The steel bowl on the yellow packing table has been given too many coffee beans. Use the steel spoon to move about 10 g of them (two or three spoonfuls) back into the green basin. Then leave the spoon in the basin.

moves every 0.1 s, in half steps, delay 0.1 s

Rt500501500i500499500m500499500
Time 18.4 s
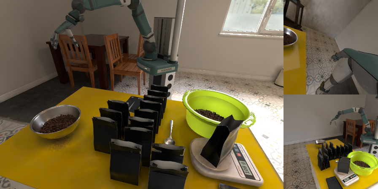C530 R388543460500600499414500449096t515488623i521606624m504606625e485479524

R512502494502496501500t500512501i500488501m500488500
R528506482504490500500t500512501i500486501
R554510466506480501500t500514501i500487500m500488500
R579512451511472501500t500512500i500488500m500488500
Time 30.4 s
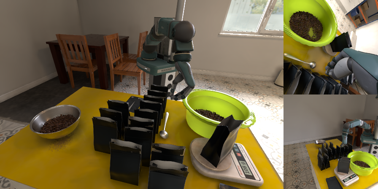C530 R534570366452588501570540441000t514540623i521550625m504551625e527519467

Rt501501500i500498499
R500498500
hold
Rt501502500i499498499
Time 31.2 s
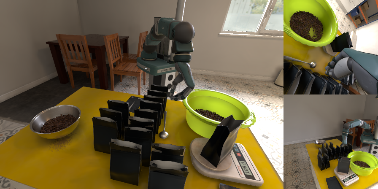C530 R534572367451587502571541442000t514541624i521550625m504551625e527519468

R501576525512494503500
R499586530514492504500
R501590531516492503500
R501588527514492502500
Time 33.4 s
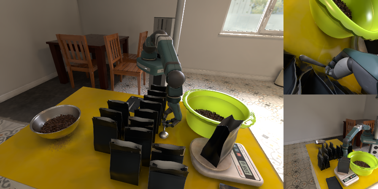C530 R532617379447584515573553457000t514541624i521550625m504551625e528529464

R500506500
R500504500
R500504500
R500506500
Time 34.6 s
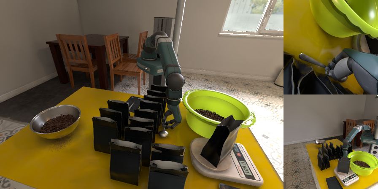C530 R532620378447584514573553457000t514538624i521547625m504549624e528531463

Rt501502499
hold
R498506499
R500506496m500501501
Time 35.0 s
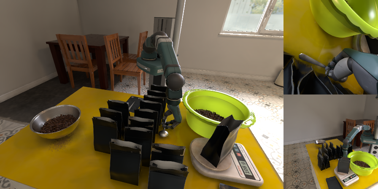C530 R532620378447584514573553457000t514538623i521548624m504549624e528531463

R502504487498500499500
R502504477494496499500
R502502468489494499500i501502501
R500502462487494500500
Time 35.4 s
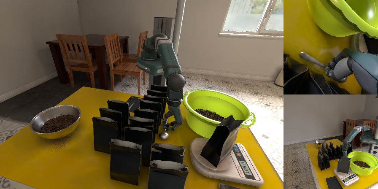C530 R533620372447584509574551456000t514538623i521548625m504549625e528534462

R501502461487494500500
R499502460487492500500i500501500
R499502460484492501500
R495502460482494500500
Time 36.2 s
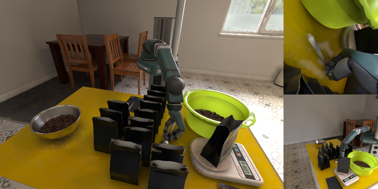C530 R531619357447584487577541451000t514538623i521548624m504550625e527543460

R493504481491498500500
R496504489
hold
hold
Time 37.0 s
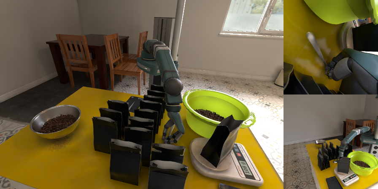C530 R530619353447583482577538449000t514538623i521548624m504550625e526544460

R495500487491508496500
R494500484491506496500
R494500484490506498500
R496500489
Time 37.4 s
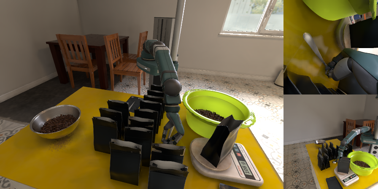C530 R529619350448583479575533443000t514539623i521548624m504550625e526544460

R498498495496502498500
R501490498
R501480503m500501500
R505470509504500500500t501498501i500504501m500505501
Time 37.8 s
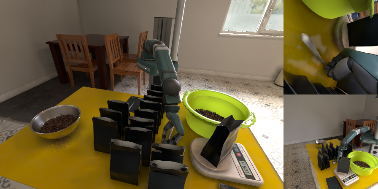C530 R529617349449583478575531442000t514539623i521549625m504550625e525542460

R507464517509502500500t501491501i500513501m500512500
R516470527514502498500t501487501i500515501
R521476539521504499500i500513500m500512500
R522482542522504500500i500509499m500509500
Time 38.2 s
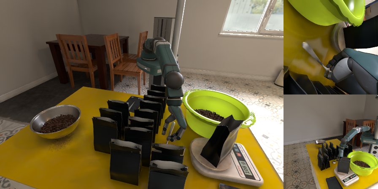C530 R532611355449585488575537444020t515528624i521564626m504562625e527537461

R520484536521504499500
R516490527515502501500i500502500
R509496518509502500500
R505498509
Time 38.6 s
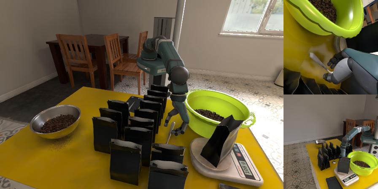C530 R535609362449586498574542447028t515526624i521568625m504568625e528536462

hold
hold
hold
R502502505504502500500
R507504512507506499500
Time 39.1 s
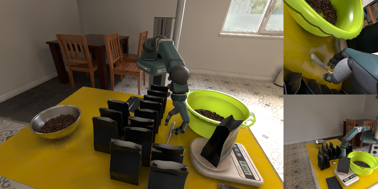C530 R536609362449586500573543447028t515526624i521568625m504569625e529537462

R515506520510510498500
R517506526511512496500
R514514522510512498500
R510520516508508497500
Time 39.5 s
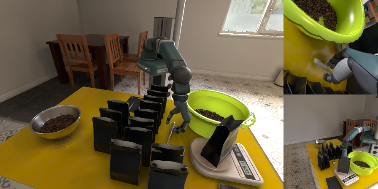C530 R539611367452587510570545445028t515526624i521568625m504569625e530537462

R505524509504504500500
R501522503
R499518502
R500512500
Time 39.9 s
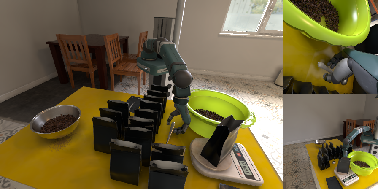C530 R539615368452587512569546445028t515526624i521568625m504569625e530539461

R500508500
R500506500
hold
hold
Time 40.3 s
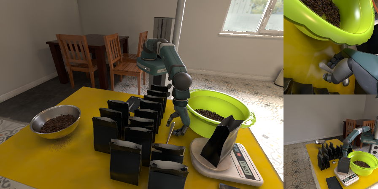C530 R539617368452587512569546445028t515526624i521568625m504569625e530540461

R500500500
R500502500500498500500t500505500i500495500m500496500
hold
Ri500495500m500496500
Rt500504500i500495500m500496500
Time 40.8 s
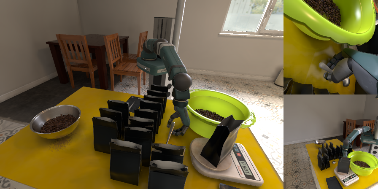C530 R539617368452587512570546445019t515530624i521563625m504565625e530540461

Ri500495500m500496500
Rt500503500i500495500m500496500
Rt500503500i500494500m500495500
Rt500504500i500494500
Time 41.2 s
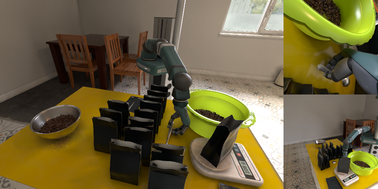C530 R539617368452587512570546445008t515534624i521556626m504559625e530540461

Rt500504500i500494500m500495500
Rt500504500i500495499m500495500
Rt500504500m500495500
Rt500504500m500495500
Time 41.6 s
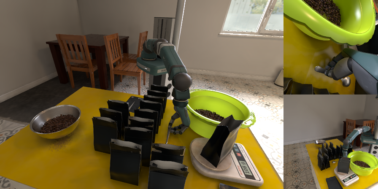C530 R539617368452587512570546445000t515539624i522551625m504553625e530540461

Rt500504500
Rt500501500m499500500
Rt501507498i499495499m500498499
Rt501514495i499490497m500496498
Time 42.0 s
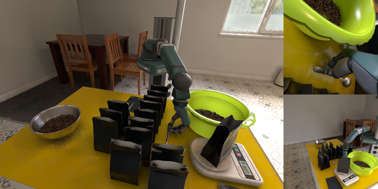C530 R539617368452587512570546445000t515540624i522551625m504551625e530540461

Ri499490496
Rt501505498i499496498m500499499
Rt501502499i499498499m500500501
Rt501498500i500502500m500504501
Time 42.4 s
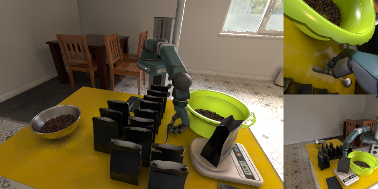C530 R539617368452587512570546445000t515542624i521551625m504550625e530540461

Rt500490501i501510501m500508501
Rt500484500i500516500m500518501
Rt500486500i499515500m500514500
Rm500510500
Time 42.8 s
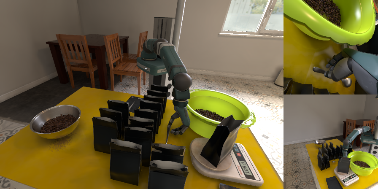C530 R539617368452587512570546445021t515528624i522564626m504565626e530540461

hold
hold
hold
hold
R499500502
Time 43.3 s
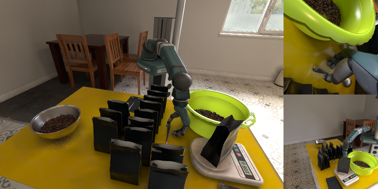C530 R539617368452587512570546445028t515525624i521568626m504568626e530540461

R496500503
R494500504
R492500503500502500500
R490500502
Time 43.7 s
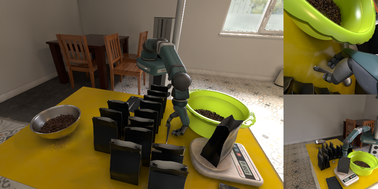C530 R538617369452587512569546445028t515525624i521568626m504568626e530539461

hold
hold
hold
R498490499498500499500t500510501i500489500m500489500
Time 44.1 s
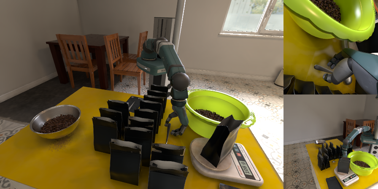C530 R538617369452587512569546445028t515525624i521568626m504568626e530538461

R496480494496500500500t500502500i500498500m500498500
R492474485491498500500t501509498i500493498m500496498
R486478473485496499500t502515495i500490496m500494497
R479486461479494501500t500503500i500496500m500495500
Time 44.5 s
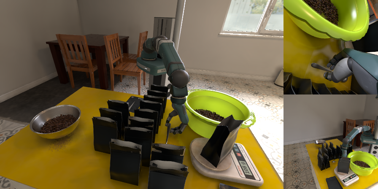C530 R536613366452587506570543443009t516535623i521559624m504561624e529535462

R474496452475492501500
R473502450476490504500t499497502i500501502m500498501
R474502452478490505500
R481510465483494503500t500503499i500497499
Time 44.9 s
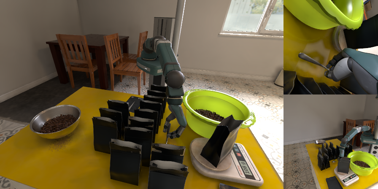C530 R530612355450586488573534441007t515535624i521557625m504557625e526538461

R489518477490496502500t501510497i500493498m500496499
R494520488495498502500t500502500i500498500m500499500
R496518494t500505499i500497499m500498499
R498512499t499494502i500503501m500502501
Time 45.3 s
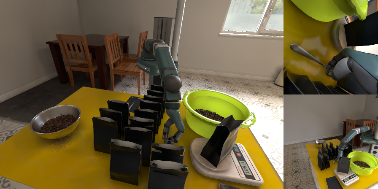C530 R529616351449585483574532440000t515540623i521553625m504555625e525542460

R500508500t500497502i500503501
R500504500t500497501
R500506500
Ri500501500
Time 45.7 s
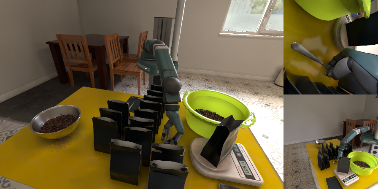C530 R529618351449585483574532440004t515537624i521556625m504557625e525543460

hold
hold
R499494502
R501486503t500493501i500508501m500506500
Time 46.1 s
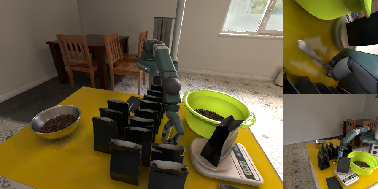C530 R529618351449585483574532440004t515537624i521556625m504557625e525543460

R503472508t500488500i500513500m500512500
R507466514504502500500i500510500
R513468528512504497500
R521482543521508497500
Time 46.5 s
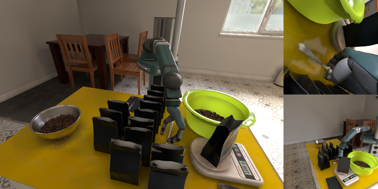C530 R530612354450586487573534441027t515526624i521568625m504568625e526536462

R528490553526508497500
R530494554526510497500
R527496550523510498500
R523498544522508500500
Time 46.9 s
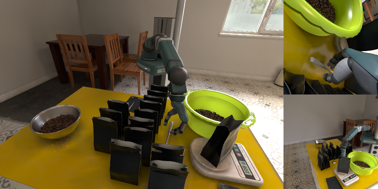C530 R536610366452587506570543443028t515526624i521568625m504569625e529533463

R517510530515504501500
R508522515509502500500
R501528507
R499526502
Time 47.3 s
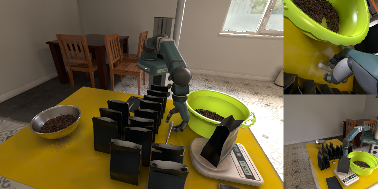C530 R538614371452587514569547445028t515526624i521568625m504569625e530535462

R493516501500502500500
R488506503502502501500
R485500504
R487500505504500502500
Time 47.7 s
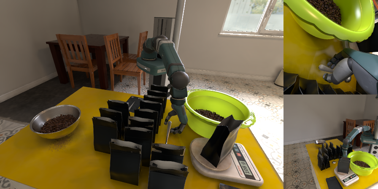C530 R536616371452586515568548445028t515526624i521568625m504569625e529536462

R490498506505496503500
R495500506505490503500
R498502508507482503500
R499504511509474504500
